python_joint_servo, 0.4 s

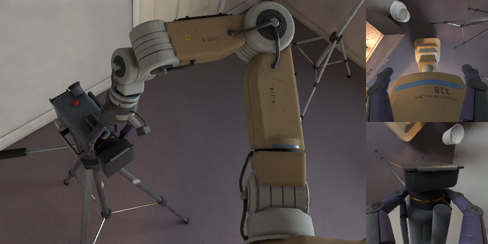R joints -8 115 13 112 -62 29 83, 350 -439 1216, 23 25 -94, 68 65 34, 64, tips 0 -41 146, 0 40 147. L joints 150 -13 -134 57 76 103 32, 285 -5 1436, 0 0 -100, 0 -100 0, 126, tips 0 75 146, 0 -74 147. Torso joints 672. Camera 241 -74 1924, -8 -53 -84, -99 -5 12
right.servo_j([-0.139, 2.000, 0.220, 1.952, -1.089, 0.498, 1.450])
right.gripper.move(0.064)
right.move_thumb(0.000, -0.041, 0.146)
right.move_index(0.000, 0.040, 0.147)
left.servo_j([2.620, -0.234, -2.333, 0.988, 1.326, 1.802, 0.560])
left.gripper.move(0.126)
left.move_thumb(0.000, 0.075, 0.146)
left.move_index(0.000, -0.074, 0.147)
torso.move(0.672)

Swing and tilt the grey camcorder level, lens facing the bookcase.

right.servo_j([-0.042, 2.037, 0.209, 1.915, -1.165, 0.592, 1.411])
right.gripper.move(0.105)
right.move_thumb(0.000, -0.061, 0.146)
right.move_index(0.000, 0.061, 0.147)
left.servo_j([2.624, -0.232, -2.334, 0.993, 1.331, 1.799, 0.563])
